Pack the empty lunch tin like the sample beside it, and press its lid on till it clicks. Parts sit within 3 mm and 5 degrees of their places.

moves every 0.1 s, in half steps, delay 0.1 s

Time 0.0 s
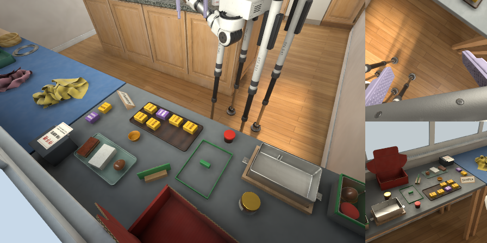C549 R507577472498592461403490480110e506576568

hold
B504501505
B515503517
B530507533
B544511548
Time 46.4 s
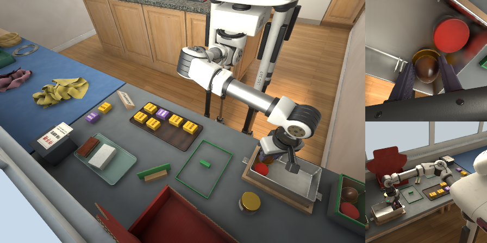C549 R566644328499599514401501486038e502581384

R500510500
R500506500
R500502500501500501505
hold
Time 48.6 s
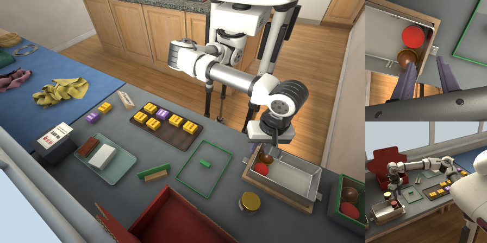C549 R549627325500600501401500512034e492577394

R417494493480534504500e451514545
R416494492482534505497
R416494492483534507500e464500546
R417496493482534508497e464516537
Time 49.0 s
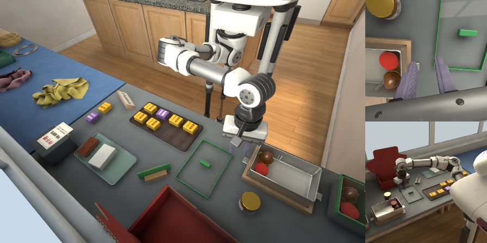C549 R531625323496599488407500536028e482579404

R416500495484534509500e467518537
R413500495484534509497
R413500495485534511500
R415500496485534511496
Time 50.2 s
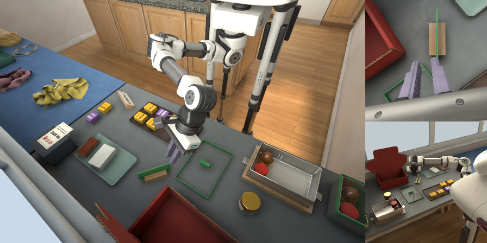C549 R478628321454586477455500590018e472582418

R439508499495524514500
R459506501496516510500
R480502501497508506500
R492500500499504501500
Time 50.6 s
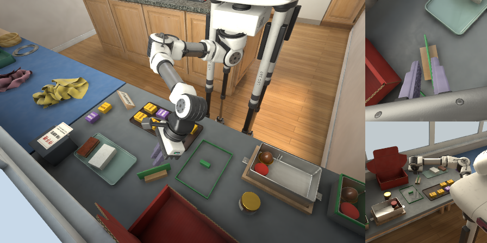C549 R468629321446582481467500594018e473582418

hold
hold
R500524500
R497544500
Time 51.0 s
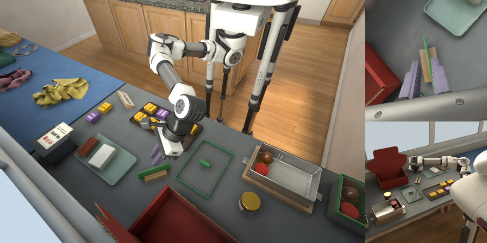C549 R468630321446582482468500595018e472583417

R493554499
R490546496500502500500
R490540496
R490532496500500500500
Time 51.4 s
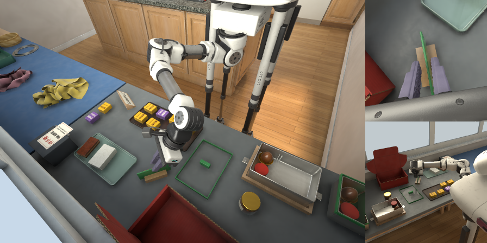C549 R466639320445582482469500595018e471586417

R491524498
R494516500
R497508500
hold
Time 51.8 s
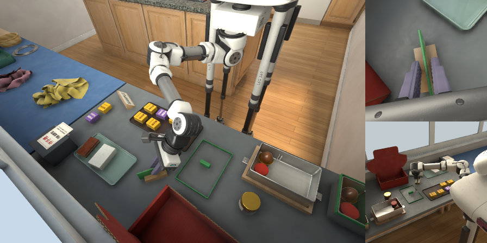C549 R465644320446582482469500595018e471589417

hold
R500498500500500500482
hold
hold
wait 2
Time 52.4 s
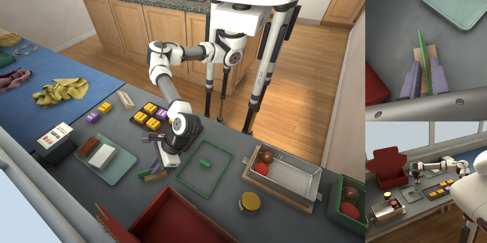C549 R465644320446582482469500595003e471589417

hold
hold
hold
R500480500
R500460500
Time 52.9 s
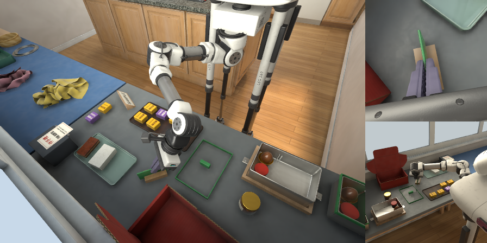C549 R465644320446582482469500595003e471589417

R500446500
R503448500
R514450499500498500500
R527458500500496500500
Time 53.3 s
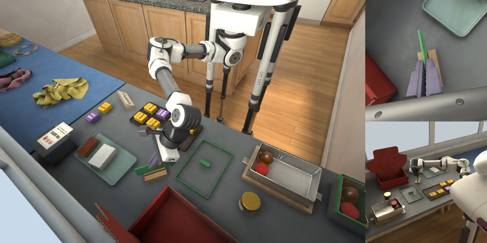C549 R465634320446582482469500595003e472585417

R538470499500494500500
R547484499500492500500
R568488499500488500500
R591484498500482500500
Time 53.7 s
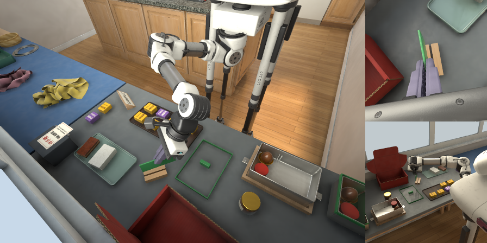C549 R474628320447582479464500593003e474581416

R606482499500480500500
R612484498501480499500
R613486497501480499500
R613488497500480500500
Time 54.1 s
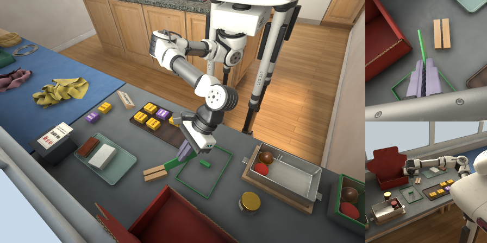C549 R496624320450582472451500587003e478577412

R615490498500480500500
R613494500500480500500
R613496500501480499500
R613498500501480499500
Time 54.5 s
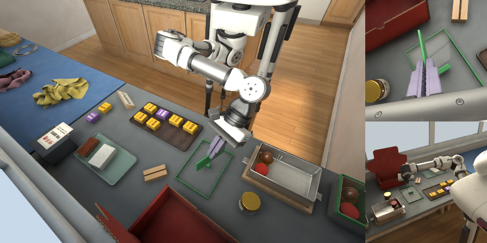C549 R520622320454582465439500579003e484575404

R615498498500480500500
R615500498500480500500
R615504498500480500500
R613506500499480499500
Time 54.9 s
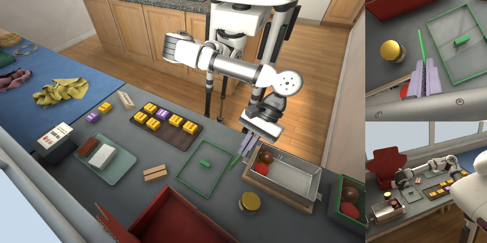C549 R543622320460582459428499570003e494573394

R610508500499480499500
R602508500501480499500
R581508500501484499500
R557506500500490500500e530508476
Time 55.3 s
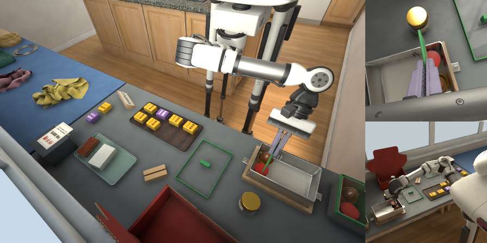C549 R563623320465582454420500560003e503573387

R527502500
R510500501500498500500
hold
hold
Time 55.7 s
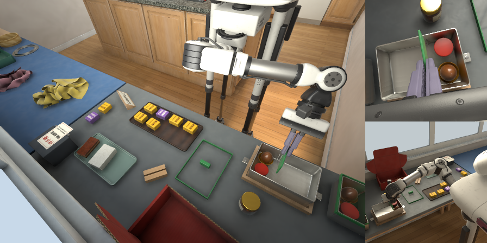C549 R571624320468582453417500556003e507574384

R491512489
R485524481500498500500
R486530482
R492530490
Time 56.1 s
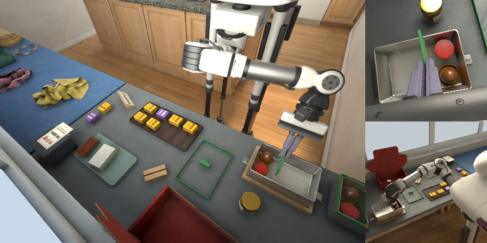C549 R569627318468582453417500555003e506577384

R497528497
R499522499
R500512500
hold
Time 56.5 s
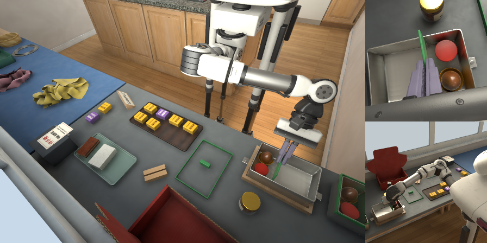C549 R568633317468582452417500555003e505579383

hold
hold
R500504500
R500508500
R500510500
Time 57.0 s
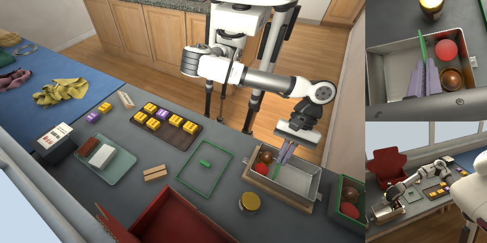C549 R568633317468582453417500555003e505579383

R500510500
R500510500
R500512500
R500512500
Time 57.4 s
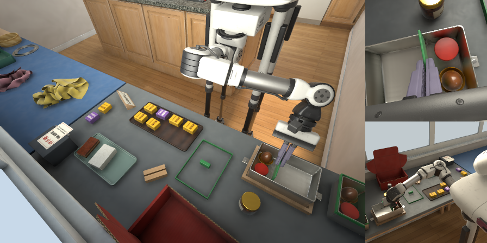C549 R568635317468582453417500555003e505580382

R500512500
R500510500
R500510500
R500512500
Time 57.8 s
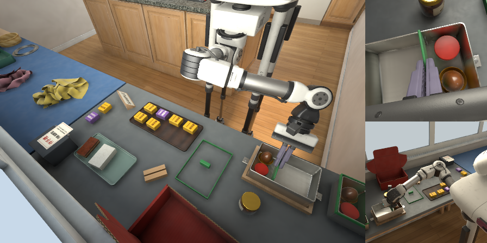C549 R568638317468582453417500555003e505581382

R500512500
R500510500
R500510500
R500512500
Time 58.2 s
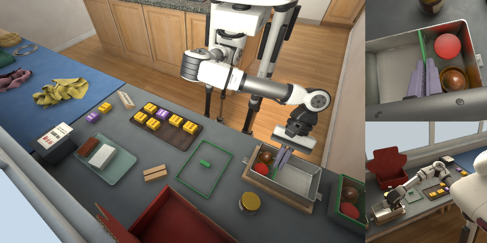C549 R568640317468582453417500555003e505582382

R500512500
R500512500
R500512500
R500508500
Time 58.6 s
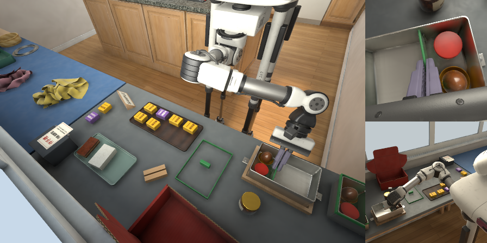C549 R568643317468582453417500555003e505583381

R500500500
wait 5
R500500500500500500510
R499500501500500500506
hold
